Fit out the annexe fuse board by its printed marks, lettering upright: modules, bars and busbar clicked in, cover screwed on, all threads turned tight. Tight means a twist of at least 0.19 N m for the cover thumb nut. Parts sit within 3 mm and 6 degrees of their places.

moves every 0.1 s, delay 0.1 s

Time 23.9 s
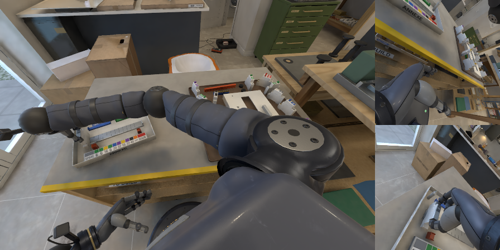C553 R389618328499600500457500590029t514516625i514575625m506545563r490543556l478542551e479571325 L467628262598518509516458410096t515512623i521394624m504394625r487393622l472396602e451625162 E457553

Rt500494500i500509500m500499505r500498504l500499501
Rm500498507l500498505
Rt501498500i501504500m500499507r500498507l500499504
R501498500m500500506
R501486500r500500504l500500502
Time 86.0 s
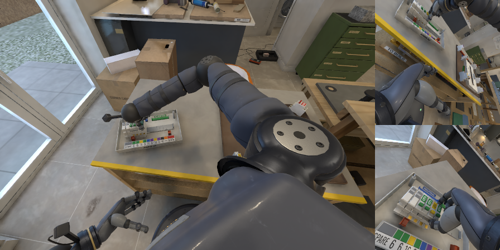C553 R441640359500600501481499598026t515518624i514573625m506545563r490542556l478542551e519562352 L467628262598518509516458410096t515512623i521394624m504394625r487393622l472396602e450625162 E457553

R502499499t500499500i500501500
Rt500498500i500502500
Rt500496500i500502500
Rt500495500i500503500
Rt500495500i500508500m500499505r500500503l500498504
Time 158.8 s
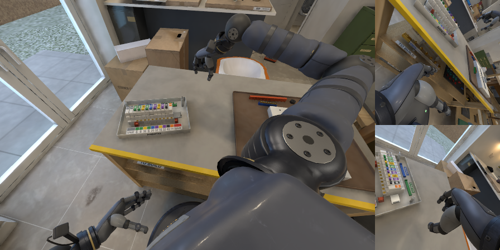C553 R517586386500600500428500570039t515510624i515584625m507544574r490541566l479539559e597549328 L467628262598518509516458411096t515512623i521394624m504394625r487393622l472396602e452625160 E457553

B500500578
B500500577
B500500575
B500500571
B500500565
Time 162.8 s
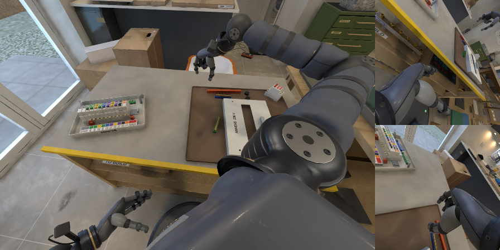C553 R518586386500600500429500570039t515510624i515584625m507544574r490541566l479539559e603549323 L467628262598518509516458411096t515512623i521394624m504394625r487393622l472396602e450625163 E457553

B500500473
R498500500 B500500484
L499500499
R498500499
hold
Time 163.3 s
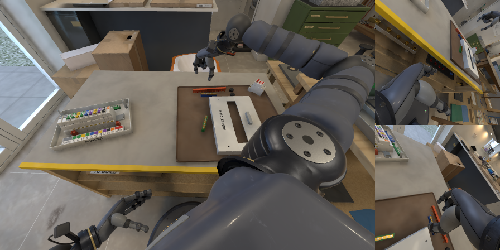C553 R517586386500600500429500570039t515510624i515584625m507544574r490541566l479539559e601549325 L467628262598518509516458411096t515512623i521394624m504394625r487393622l472396602e451625161 E457553

R500500500
R501500500500499500500
R500500500
hold
hold
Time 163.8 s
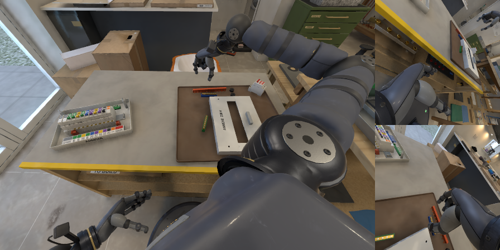C553 R517586385500600500428500570039t515510624i515584625m507544574r490541566l479539559e601549325 L467628262598518509516458411096t515512623i521394624m504394625r487393622l472396602e451625161 E457553

hold
R509491503
R521484507
R536490511
R548500514500499500500
R556506517
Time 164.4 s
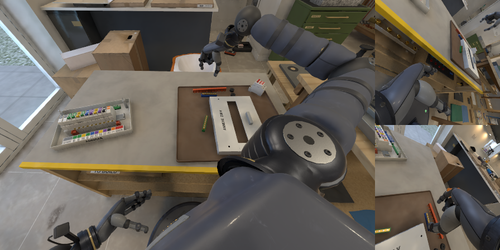C553 R529582389500600500428500569039t515510624i515584625m507544574r490541566l479539559e605549319 L467628262598518509516458411096t515512623i521394624m504394625r487393622l472396602e451625162 E457553

R559509519500499500500
R560511519e507504486
R560512519500499499500e504506490
R560513519
R559515519500499500500
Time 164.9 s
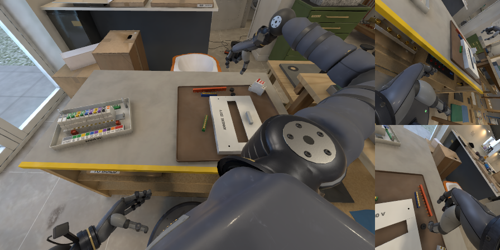C553 R562588399500600500427500568039t515510624i515584625m507544574r490541566l479539559e610551312 L467628262598518509516458410096t515512623i521394624m504394625r487393622l472396602e451625162 E457553

R559517519500499500500
R557517519500498499500
R552518517
R546518515
R535517511
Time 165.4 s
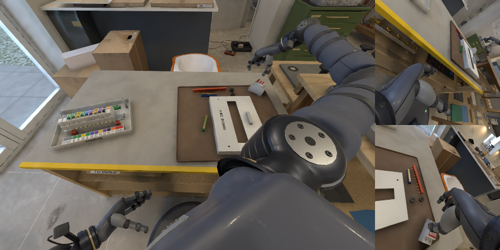C553 R592597409499600499425500567039t515510624i515584625m507544574r490541566l479539559e606551319 L467628262598518509516458411096t515512623i521394624m504394625r487393622l472396602e451625161 E457553

R524516507
R512510504
hold
hold
hold
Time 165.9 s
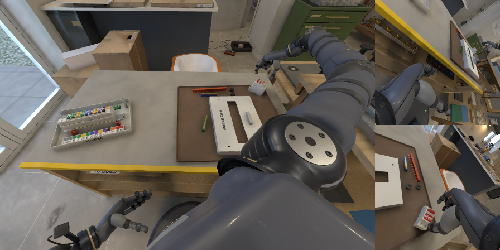C553 R601603412500600500425500567039t515510624i515584625m507544574r490541566l479539559e603551322 L467628262598518509516458411096t515512623i521394624m504394625r487393622l472396602e451625161 E457553

hold
R501510501500499500500
R501520501
R501523501
R500522501t500504500i500495500
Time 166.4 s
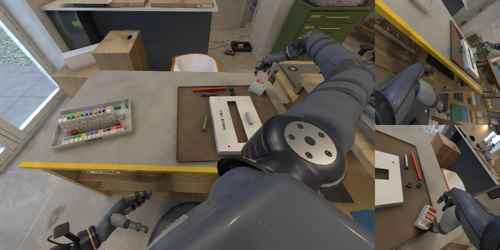C553 R601608412500600500425500566039t515510624i515584625m507544574r490541566l479539559e601551324 L467628262598518509516458411096t515512623i521394624m504394625r487393622l472396602e451625161 E457553

R500518500
R500513500t500504500i500495500
R500506500t500504500i500495500
Ri500495500
Rt500504500i500495500
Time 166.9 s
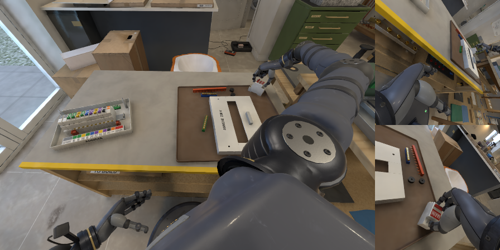C553 R602616412500600500425500566030t515515624i515577625m507544574r490541566l479539559e600551325 L467628262598518509516458411096t515512623i521394624m504394625r487393622l472396602e451625161 E457553

Rt500504500i500501500
Rt500504500i500501500
Rt501503500i501495500
Rt501508499i501489499m500500497r500500498l500500498
Rt501513498i502484497r500500497
R500498500t501514497m500500497l501500497
R500487500t501516497i502485497m500500497r500500497
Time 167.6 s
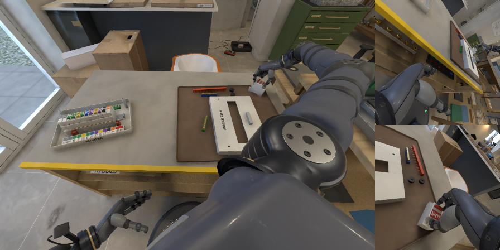C553 R602616412500600500425500566025t515518624i515573625m507544572r490541564l479540558e600551325 L467628262598518509516458411096t515512623i521394624m504394625r487393622l472396602e451625161 E457553

R500472500i501485497m500500497r500500497l501501498
R500460500m500500497l500500498
R500455499m500500497r500500497l500500498
R500458500
R500467500t501515497m500500497r500501497l500501498
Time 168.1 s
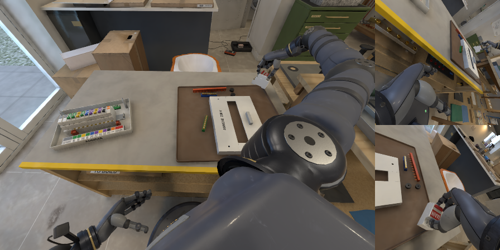C553 R602598412500600500425500566025t515519624i515573625m507544567r490540560l479540554e602550323 L467628262598518509516458411096t515512623i521394624m504394625r487393622l472396602e451625162 E457553

R500482500
R500494500m500500497r500501498l500501498
hold
hold
Rm500501499r500501499l500501499
